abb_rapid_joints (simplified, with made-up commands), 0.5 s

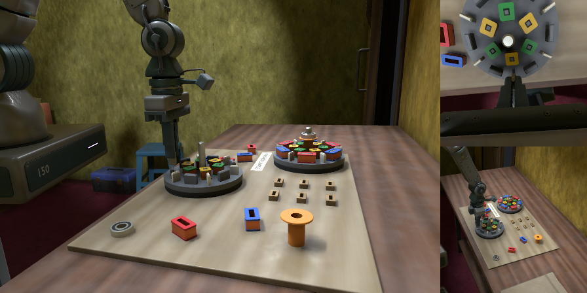R joints -6 22 -5 134 5 24 10, 410 10 874, -1 0 -100, -23 -97 0, 4. Torso joints 517. Camera 579 -613 1042, -10 96 -25, 99 9 -5
MoveAbsJ [-6.1,22.5,-5.0,134.4,4.6,24.0,10.5], v10, fine, tool0;
g_MoveTo 3.5;
Set_torso [516.9];

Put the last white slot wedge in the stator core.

MoveAbsJ [-5.6,23.9,-4.6,134.3,4.6,22.6,9.7], v20, fine, tool0;
g_MoveTo 0.0;
